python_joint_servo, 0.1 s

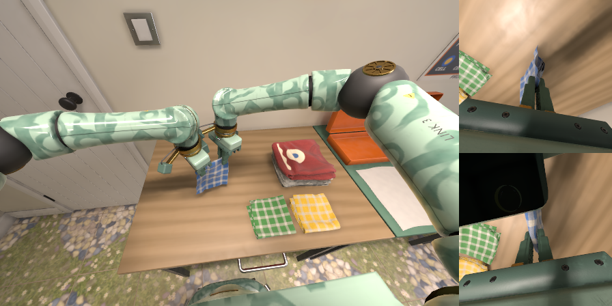R joints 105 14 -111 83 129 -81 -36, 504 -35 923, -8 9 -99, 85 53 -1, 10. L joints 96 23 -98 103 110 -90 50, 461 42 928, 6 -10 -99, 84 54 0, 5. Torso joints 312. Base. Head -8 48. Camera 154 -11 1346, 66 -9 -74, -14 -99 0
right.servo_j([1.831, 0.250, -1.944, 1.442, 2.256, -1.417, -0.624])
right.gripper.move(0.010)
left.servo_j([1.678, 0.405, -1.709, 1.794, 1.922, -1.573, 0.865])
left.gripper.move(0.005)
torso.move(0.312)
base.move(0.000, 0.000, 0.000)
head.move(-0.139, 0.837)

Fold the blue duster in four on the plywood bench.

right.servo_j([1.856, 0.277, -1.973, 1.495, 2.240, -1.378, -0.488])
right.gripper.move(0.006)
left.servo_j([1.661, 0.396, -1.686, 1.760, 1.933, -1.586, 0.713])
left.gripper.move(0.000)
